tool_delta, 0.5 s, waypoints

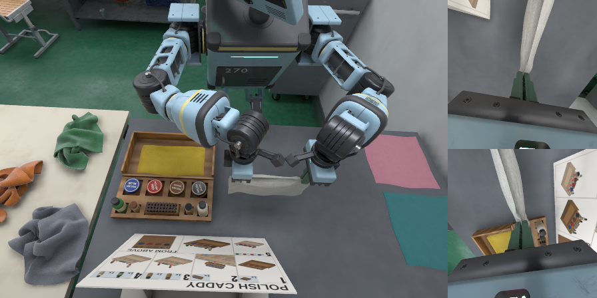R 66 581 286, -1 100 -1, -4 -1 -100, 2. L 263 581 282, 0 100 0, 3 0 100, 2. Base. Camera 770, 4 84 54, 100 -4 0

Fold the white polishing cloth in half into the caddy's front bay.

R499500500500500500498 L501500500500500500498 B482412500
